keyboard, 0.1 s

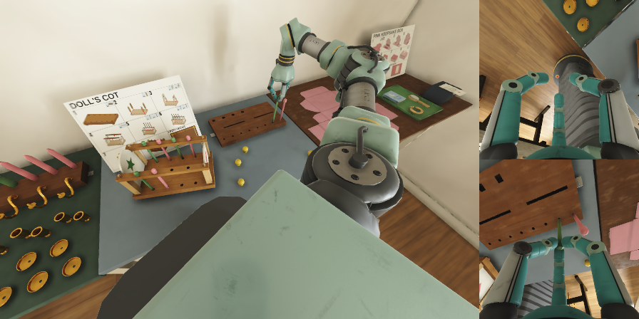R 178 434 663, 0 100 0, 91 0 -41, 8, tips 0 -11 145, 12 6 145, -10 6 145. L -482 291 -117, 0 100 0, -18 0 98, 38, tips 0 27 146, 24 -14 147, -23 -14 147. Base. Head -46 54. Camera 612, 0 81 58, 100 0 0

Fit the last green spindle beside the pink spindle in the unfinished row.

R> a9 r16 s8 z3 thumb 0 0 1 index 0 0 1 middle 0 1 1
